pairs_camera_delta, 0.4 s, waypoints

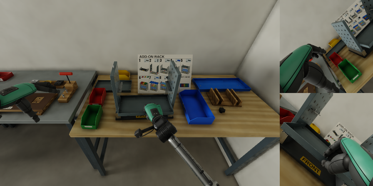R 39 114 668, -11 32 94, -23 -93 29, 0, tips 15 42 123, 21 55 125, 3 52 125, -12 50 121, -28 51 110. L -344 42 452, 11 48 87, -29 85 -44, 96, tips 15 12 123, 21 -106 124, 4 -106 125, -13 -107 122, -28 -104 102. Base. Head 0 38. Camera 633, 0 -77 -64

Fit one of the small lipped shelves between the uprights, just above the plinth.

R: position x=-2 y=-33 z=+37 rotation rx=+0.7 ry=-0.1 rz=+0.1 thumb thumb_x=-1 thumb_y=+32 thumb_z=-16 index index_x=-2 index_y=-27 index_z=-15 middle middle_x=+2 middle_y=-16 middle_z=-11 ring ring_x=+1 ring_y=-7 ring_z=-3 little little_x=+0 little_y=+0 little_z=+0 | L: position x=+0 y=+0 z=-1
